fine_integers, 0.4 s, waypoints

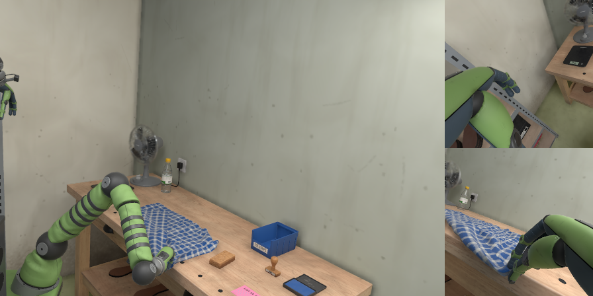R -110 -694 28, 64 -19 -75, 56 -55 62, 0, tips 13 28 147, 23 43 144, 6 41 144. L 359 19 508, 0 0 -100, -100 0 0, 118, tips 15 27 141, 23 -110 144, 6 -110 144. Camera -1447 -578 816, 95 -21 -21, -19 -98 10
-11050,-69447,2831,22997,11252,7191,0,1346,2799,14661,2320,4285,14352,573,4149,14368,35934,1947,50848,-22219,22208,24,11810,1512,2748,14094,2314,-11017,14383,610,-11027,14370

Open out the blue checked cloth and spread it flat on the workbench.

-11149,-69374,2251,23004,11274,7148,0,1590,4468,14603,2061,3537,13946,555,3741,14102,35933,1950,50849,-22231,22206,16,11810,1512,2748,14094,2314,-11017,14383,610,-11027,14370
